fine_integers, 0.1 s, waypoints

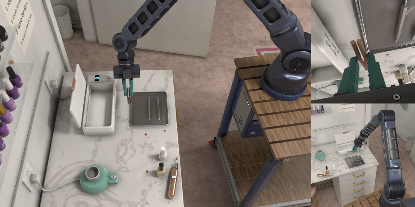R 860 -94 97, 5 54 -84, -100 8 0, 15. Camera 872 789 1198, -9 -59 -80, -99 15 0
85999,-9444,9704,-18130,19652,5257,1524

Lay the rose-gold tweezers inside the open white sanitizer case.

94468,-12608,9897,-18247,19603,5321,1094
